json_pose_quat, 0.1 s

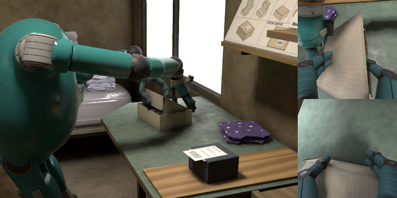R 593 156 61, 28 36 -89, 51 -84 -19, 84, tips 0 -51 146, 12 50 146, -12 50 147. L 472 148 112, 36 -55 -75, -92 -34 -19, 73, tips 0 44 145, 12 -44 147, -12 -46 146. Base. Camera 186 -1471 571, 15 95 -27, 99 -15 0
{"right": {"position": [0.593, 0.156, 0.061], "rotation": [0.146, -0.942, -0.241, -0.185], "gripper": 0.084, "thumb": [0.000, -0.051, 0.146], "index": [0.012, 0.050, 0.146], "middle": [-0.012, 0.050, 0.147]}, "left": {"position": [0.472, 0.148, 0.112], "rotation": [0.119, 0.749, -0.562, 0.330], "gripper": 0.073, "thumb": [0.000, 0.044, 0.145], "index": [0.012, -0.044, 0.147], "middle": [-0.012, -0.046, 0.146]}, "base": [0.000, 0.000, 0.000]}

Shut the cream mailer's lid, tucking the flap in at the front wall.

{"right": {"position": [0.593, 0.156, 0.060], "rotation": [0.146, -0.941, -0.241, -0.185], "gripper": 0.086, "thumb": [0.000, -0.053, 0.145], "middle": [-0.012, 0.051, 0.147]}, "left": {"position": [0.469, 0.147, 0.103], "rotation": [0.102, 0.742, -0.567, 0.342], "gripper": 0.058, "thumb": [0.000, 0.041, 0.145], "index": [0.012, -0.045, 0.147], "middle": [-0.012, -0.045, 0.147]}}
